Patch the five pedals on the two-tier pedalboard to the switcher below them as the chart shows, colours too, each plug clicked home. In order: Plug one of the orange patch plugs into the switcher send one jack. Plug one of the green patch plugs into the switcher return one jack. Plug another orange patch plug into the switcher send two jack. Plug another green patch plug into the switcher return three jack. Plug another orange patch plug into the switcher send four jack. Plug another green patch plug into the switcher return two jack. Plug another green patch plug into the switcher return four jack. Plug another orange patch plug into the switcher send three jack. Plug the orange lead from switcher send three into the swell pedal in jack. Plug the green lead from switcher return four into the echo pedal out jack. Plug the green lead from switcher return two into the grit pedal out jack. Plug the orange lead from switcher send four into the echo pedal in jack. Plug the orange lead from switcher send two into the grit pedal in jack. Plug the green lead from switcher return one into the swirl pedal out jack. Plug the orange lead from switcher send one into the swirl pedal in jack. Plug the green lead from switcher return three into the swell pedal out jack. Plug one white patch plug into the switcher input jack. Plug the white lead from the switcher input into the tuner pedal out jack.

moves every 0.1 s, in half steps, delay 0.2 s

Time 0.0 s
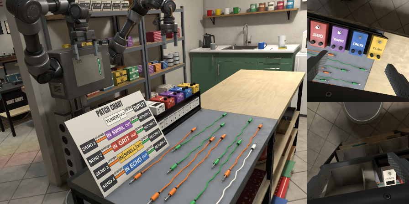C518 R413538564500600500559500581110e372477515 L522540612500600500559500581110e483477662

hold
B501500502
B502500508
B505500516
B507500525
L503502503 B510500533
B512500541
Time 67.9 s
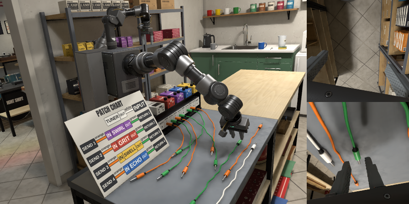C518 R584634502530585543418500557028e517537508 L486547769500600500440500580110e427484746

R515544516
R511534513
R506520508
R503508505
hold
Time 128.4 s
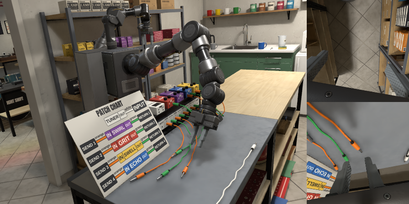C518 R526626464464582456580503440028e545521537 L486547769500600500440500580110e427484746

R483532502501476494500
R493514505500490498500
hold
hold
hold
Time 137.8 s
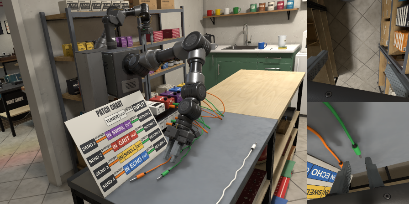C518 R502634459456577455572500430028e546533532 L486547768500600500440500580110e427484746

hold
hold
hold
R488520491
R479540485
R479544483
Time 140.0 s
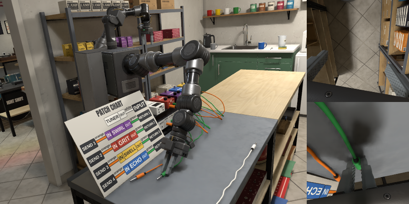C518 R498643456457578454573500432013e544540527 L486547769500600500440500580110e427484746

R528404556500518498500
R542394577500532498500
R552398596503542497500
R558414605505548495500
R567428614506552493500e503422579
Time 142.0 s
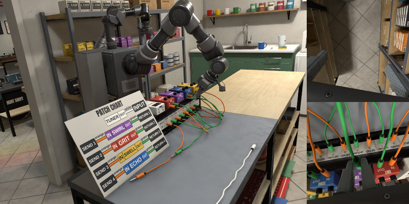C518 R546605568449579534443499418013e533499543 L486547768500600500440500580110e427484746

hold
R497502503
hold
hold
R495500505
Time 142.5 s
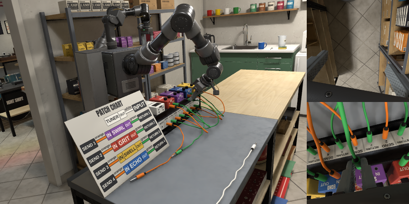C518 R544609575449578537441500420013e533501541 L486547769500600500440500580110e427484746

R490500508
R485500511500500498500
R483500513
R478500516
R472500522
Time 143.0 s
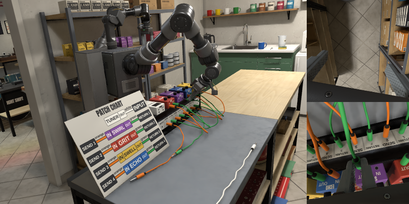C518 R541609577450578537441500420013e532501540 L486547769500600500440500580110e427484746

R468498525
R465498529
R465498527
R468498524e502502500
hold
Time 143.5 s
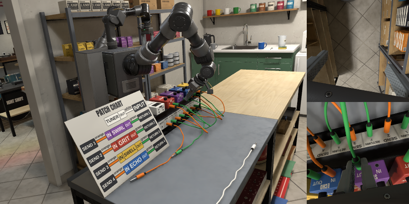C518 R537609580451579536440500420013e530499539 L487546768500600500440500580110e427484746

hold
R495500505
R502500498
R505498497502500502500
hold
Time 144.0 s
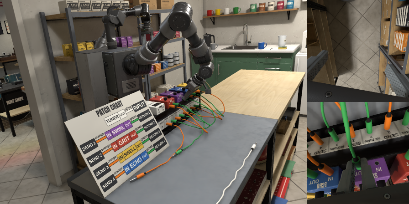C518 R535609581450578537441500420013e530499540 L486547768500600500440500580110e427484746

hold
hold
R504498499500500500515
hold
hold
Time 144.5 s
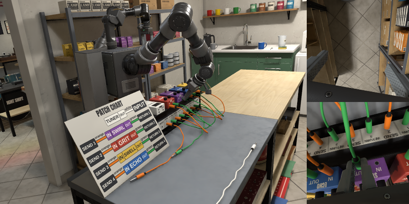C518 R535609581450578537441500420013e531500540 L486547769500600500440500580110e427484746

R502500498
hold
hold
hold
R510488482
R522476458
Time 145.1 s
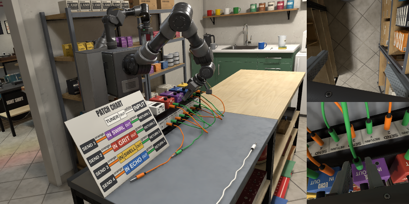C518 R536609581450578537440500420028e531500540 L486547769500600500440500580110e427484746

R516468420500492500500
R499468387500482500500
R479476368500474500500e504470546
R465484365500468500500
R453492364500464500500
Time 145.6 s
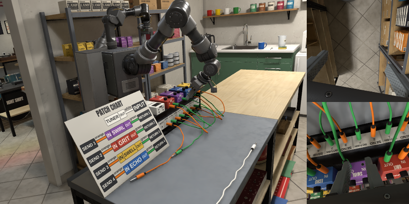C518 R538603559447578532449501414028e528494544 L486547769500600500440500580110e427484746

R446498367500464502500
R440504367500464502500
R435508368500464502500
R433512372498464500500
R428516373498462500500
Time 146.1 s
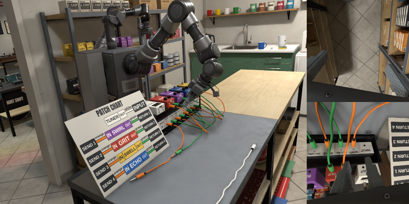C518 R527602529440578517474501403028e535495552 L486547769500600500440500580110e427484746

R425520376498462498500e521534480
R422524382498462498500
R420528383498464498500
R417532387499464496500
R416538393499462494500
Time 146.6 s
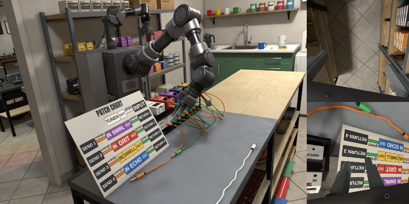C518 R509607498439579498505501400028e539504545 L486547769500600500440500580110e427484746

R415544395500462492500
R418552401500462492500
R420562408499462494500
R428574418499462494500
R439582433501464494500
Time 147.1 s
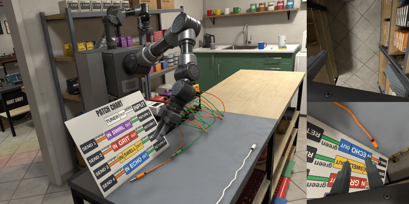C518 R489617471447582480536501407028e533515528 L486547769500600500440500580110e427484746

R460572458501468494500
R478554479501474496500
R491528494
hold
hold
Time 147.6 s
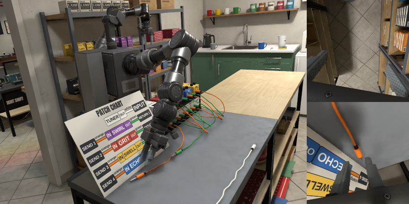C518 R478634458457585469559501419028e530530518 L486546768500600500440500580110e427484746

hold
hold
hold
R491520494500498498500
R484540488500496498500
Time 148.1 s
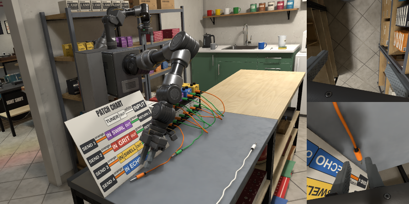C518 R478634458457585469559500420028e530530518 L486547769500600500440500580110e427484746

R483546486
R487534487
R492520492
R494510499
hold
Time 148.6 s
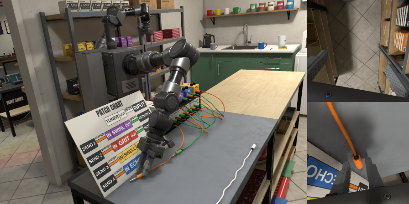C518 R475643455458585468561500421028e530539515 L486546768500600500440500580110e427484746

hold
hold
R500500498
hold
R500498500500500500472
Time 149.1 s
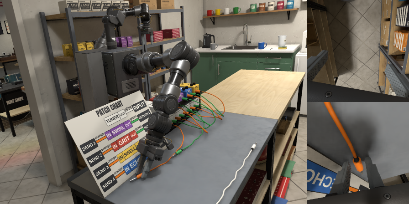C518 R474643455458585468561500421028e530540515 L486547769500600500440500580110e427484746

hold
hold
hold
hold
hold
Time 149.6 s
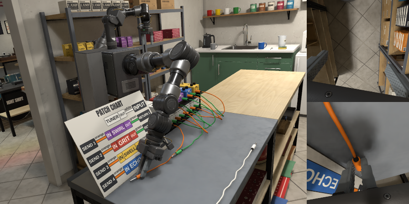C518 R474643455458585468561500421013e530540515 L486547769500600500440500580110e427484746

R503488505
R508466510
R519436525500506500500
R533410546500516500500
R549398566502526502500
R560406579504536501500
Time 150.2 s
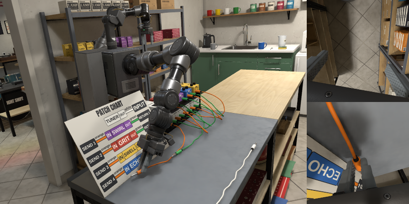C518 R477635459457585469559500419013e531527520 L486546768500600500440500580110e427484746

R568418587506542501500
R575430595508546502500
R578440600508546502500
R581448604508546502500
R582456607508546502500
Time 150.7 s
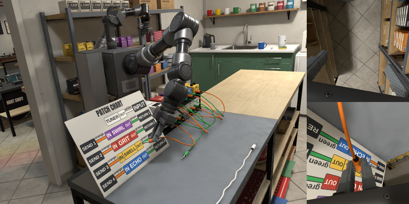C518 R493613480449585487530503405013e534505537 L486547769500600500440500580110e427484746

R586462610508546500500
R584470609504544499500
R584474611502542498500
R585480614502542500500
R583484615500540500500
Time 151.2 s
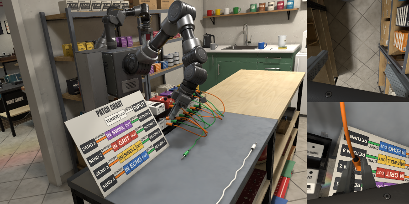C518 R516602510449585512488507401013e531493549 L486547769500600500440500580110e427484746

R580492617498538502500
R578498618498536502500
R573506623497536503500
R566512626497536503500e476512453
R550524624495534503500e477528437
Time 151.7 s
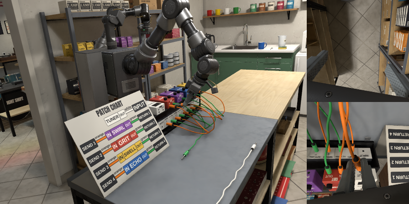C518 R535601540454585525458504409013e526489550 L486547769500600500440500580110e427484746

R527534617498528502500
R503538595498518502500
R488532563500508502500
R486522534
R491510514500500500500
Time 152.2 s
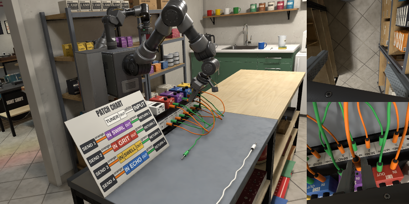C518 R540608566457585531441500419013e525495540 L486547769500600500440500580110e427484746

hold
hold
hold
R495500503
R490500508
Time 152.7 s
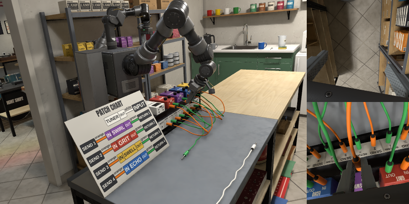C518 R538610568457585531441500419013e526496539 L486547769500600500440500580110e427484746

R485498511
R483498513
R478500517
R473500521
R470500524
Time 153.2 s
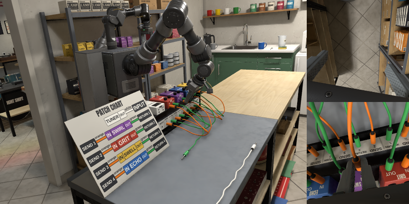C518 R535610570457585531441500419013e524495539 L486547769500600500440500580110e427484746

R465500529502500500500e487502485
R465498527e489510477
R468500525e494518474
R477500519e498514483
R485500511
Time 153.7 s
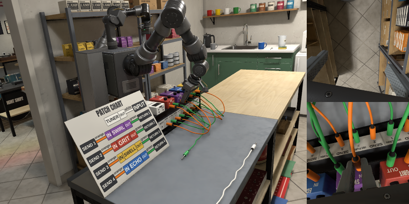C518 R531610573459586530441500420013e521495536 L487546768500600500440500580110e427484746

R495500505
R502500498
R505498497
hold
hold
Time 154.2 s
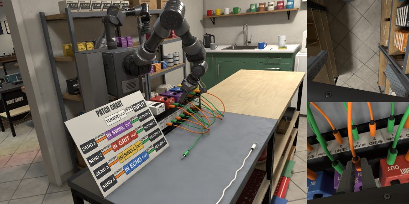C518 R530610574458585531441500419013e522497535 L486547769500600500440500580110e427484746

hold
R505500497500500500515
hold
hold
hold
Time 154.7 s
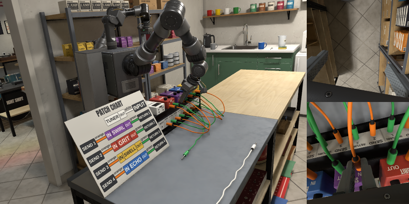C518 R530610574458585531441500419013e522497535 L486547769500600500440500580110e427484746

hold
R498498500
hold
hold
hold
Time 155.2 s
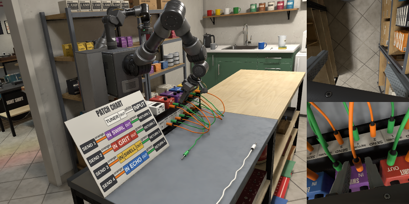C518 R531610573458585531441500419028e522497535 L486547769500600500440500580110e427484746

hold
R513490489
R525478473
R542468440504490501500
R556464406508480502500
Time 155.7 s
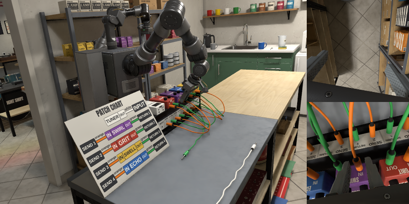C518 R533608571458585531441500419028e521496536 L486547769500600500440500580110e427484746

R566470373515472505500e552504541
R568480355523466509500e589528551
R567492341526464514500e619564554
R561502339526464514500
R544512342522462513500
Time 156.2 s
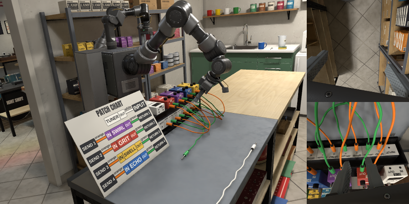C518 R549601540445577532461510408028e536500546 L486547769500600500440500580110e427484746

R524520350516456512500
R495528368509450506500
R472538387502446500500
R447548410494440488500
R430558429490434479500
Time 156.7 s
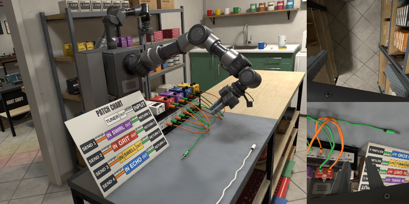C518 R553608502429570512503519402028e555526549 L486547768500600500440500580110e427484746

R416568454491428469500
R408580471494424464500
R412584488498424463500
R424584501502426466500
R446568510504438472500
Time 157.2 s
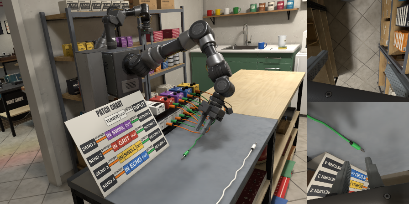C518 R535624493453584474559508419028e557520558 L486547769500600500440500580110e427484746

R466546513504454482500
R485522511504474491500
hold
hold
R500500500
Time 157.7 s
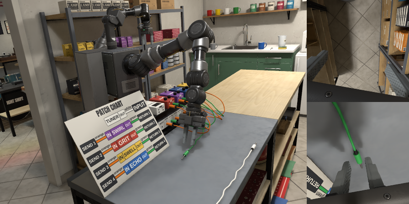C518 R527635495477591465583500445028e555520554 L486547769500600500440500580110e427484746

hold
R494512492500498500500e505516495
R486532482500494500500e505532479
R483542478e500538465
R486540480500498500500
R491528488
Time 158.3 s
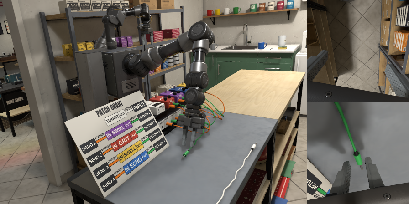C518 R525639492477591464584500447028e555525550 L486547769500600500440500580110e427484746

R493514494
hold
hold
R500500500
hold
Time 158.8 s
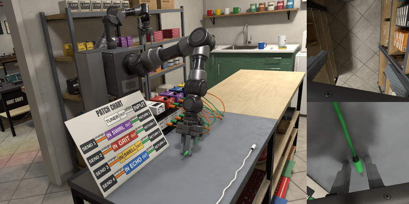C518 R523643490477591464585500447028e555528547 L486547769500600500440500580110e427484746

hold
R500500500500500500472
hold
hold
hold
hold
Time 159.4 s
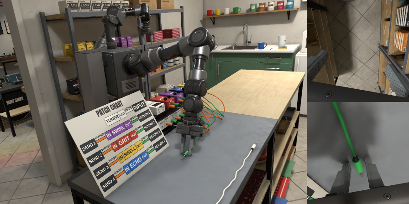C518 R524644490478591464585500447014e555528547 L486547769500600500440500580110e427484746

hold
R502496500
R517482496
R542468495
R582462500500510500500
R614462513502522498500
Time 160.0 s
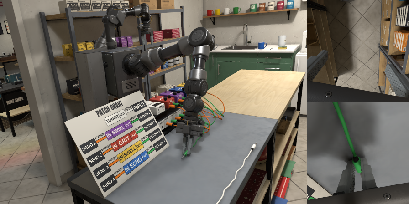C518 R527640489478591464585500447013e555526549 L486547768500600500440500580110e427484746

R635466529507534495500
R634472541510542492500e498482516
R631476554512546491500
R629476564513546489500
R624472575514548485500
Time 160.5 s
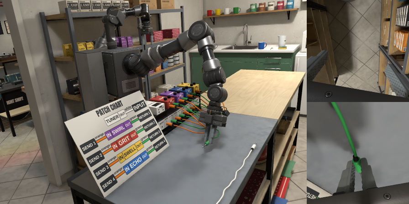C518 R555633496473593475568501427013e555520555 L486547769500600500440500580110e427484746

R618470584514548483500
R608466592512548484500
R603464599509548486500
R592460609507546487500
R581458615505544489500
